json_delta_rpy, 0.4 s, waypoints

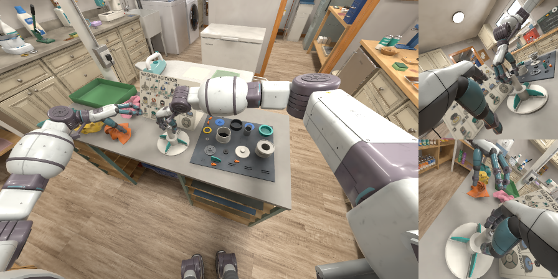R 686 153 129, 0 0 -100, 61 79 0, 44, tips 22 27 153, 34 92 154, 9 92 155. L 717 345 174, 22 -55 -80, -31 74 -60, 119, tips 21 14 152, 30 -130 154, 6 -130 154. Base. Head -6 52. Camera 147 -8 702, 61 -7 -79, -11 -99 0

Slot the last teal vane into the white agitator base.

{"right": {"position": {"x": 0.0, "y": 0.0, "z": 3.6}, "grip": 0.41, "thumb": {"thumb_x": 0.1, "thumb_y": -4.4, "thumb_z": 0.4}, "index": {"index_x": -0.5, "index_y": 0.7, "index_z": 0.0}, "middle": {"middle_x": 0.0, "middle_y": 0.6, "middle_z": 0.0}}, "left": {"position": {"x": 0.0, "y": 0.1, "z": 0.2}, "thumb": {"thumb_x": 0.0, "thumb_y": -0.1, "thumb_z": 0.0}, "index": {"index_x": 0.0, "index_y": 0.1, "index_z": 0.0}, "middle": {"middle_x": 0.0, "middle_y": 0.1, "middle_z": 0.0}}, "base": {"forward": -0.1, "left": 0.2, "turn_left": 0.0}}
